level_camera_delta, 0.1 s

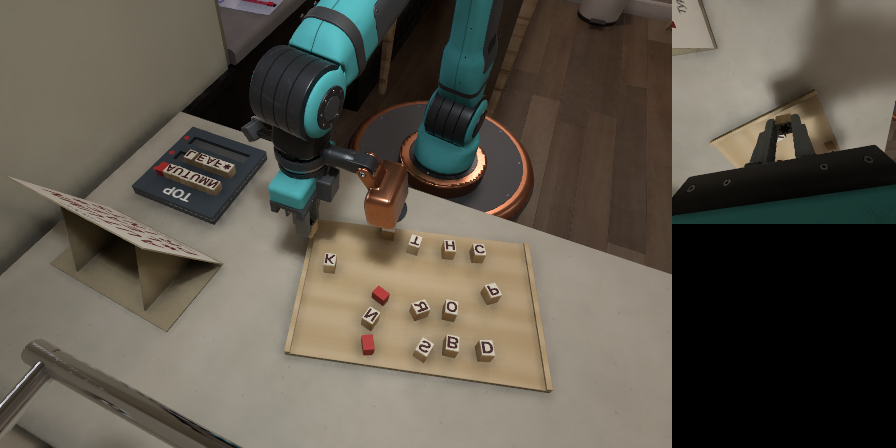R -35 504 397, 1 100 0, 39 0 92, 21. Camera 1363, 1 79 61, 100 -2 0

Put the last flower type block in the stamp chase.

R438500549500501501479
